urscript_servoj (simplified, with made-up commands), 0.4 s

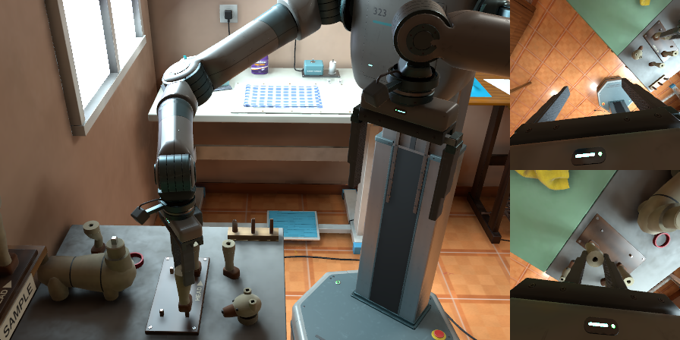R joints 66 24 -79 72 -112 84 68, 700 -167 129, 0 -1 -100, -36 -93 1, 39. L joints 102 43 -88 102 -79 98 -119, 596 232 458, 0 0 -100, 0 -100 0, 128. Torso joints 837. Base. Camera 1258 498 920, -66 -54 -52, -64 77 0
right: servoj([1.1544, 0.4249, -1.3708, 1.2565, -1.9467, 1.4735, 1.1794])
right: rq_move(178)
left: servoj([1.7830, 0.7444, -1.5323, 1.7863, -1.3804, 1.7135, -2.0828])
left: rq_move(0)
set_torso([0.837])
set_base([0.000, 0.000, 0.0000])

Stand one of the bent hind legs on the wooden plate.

right: servoj([1.1535, 0.4211, -1.3708, 1.2504, -1.9458, 1.4735, 1.1817])
right: rq_move(198)
set_base([0.000, 0.000, 0.0003])
